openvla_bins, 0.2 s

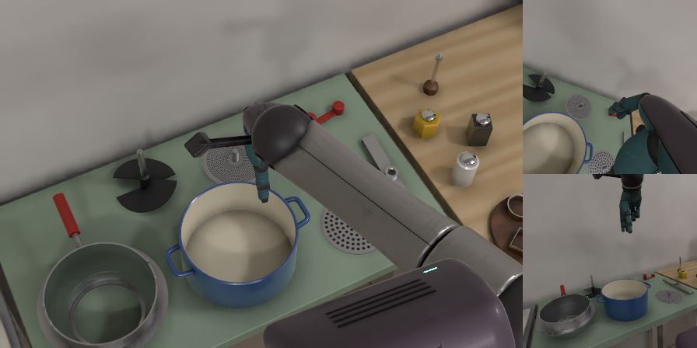R -3 -20 1236, -1 56 83, -12 -83 55, 96, tips 15 -11 123, 24 104 125, 6 106 125, -10 40 68, -21 39 60. Camera 1364, 1 -56 -83

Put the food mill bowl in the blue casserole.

120 131 133 127 128 128 203 128 135 129 128 121 128 128 122 128 128 128 128 128 128 128
